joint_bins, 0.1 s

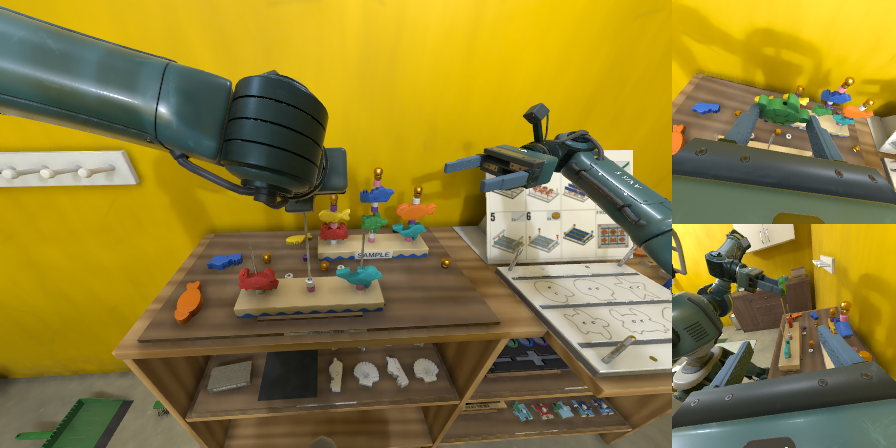R joints 80 52 -55 58 -27 99 -72, 510 -271 272, -14 98 -15, 99 14 0, 91. L joints 138 20 -105 120 -110 79 104, 462 25 275, 87 -1 -50, 0 -100 2, 65. Torso joints 279. Base. Camera 119 -5 410, 86 -4 -52, -5 -100 0

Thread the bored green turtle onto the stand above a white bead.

128 128 128 128 128 128 128 211 128 128 128 128 129 128 127 144 128 128 128 128
